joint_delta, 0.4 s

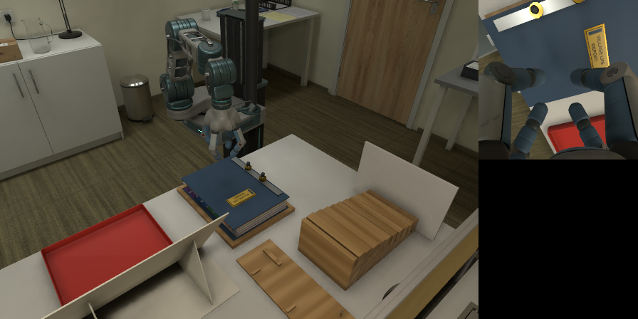R joints -10 -65 21 82 1 77 52, 333 427 959, 0 -1 -100, 93 37 0, 50, tips 0 -35 158, 34 0 158, 0 34 158, -34 0 158. Torso joints 506. Base. Camera 929 1134 1597, -55 -59 -59, -72 69 -1

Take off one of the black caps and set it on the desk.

R438460544466483489726501t500500500i500500500m500500500r500500500 B500500500
